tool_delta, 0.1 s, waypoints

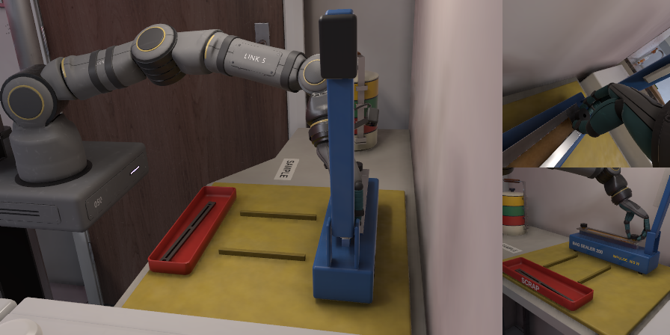R 118 378 682, 0 100 1, 7 1 -100, 19, tips 13 23 104, 18 55 105, 3 54 105. Base. Camera 491, -3 39 92, 100 7 0

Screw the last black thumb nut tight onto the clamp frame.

R498500499500499402506t501497499i500505500m500504500 B500500500
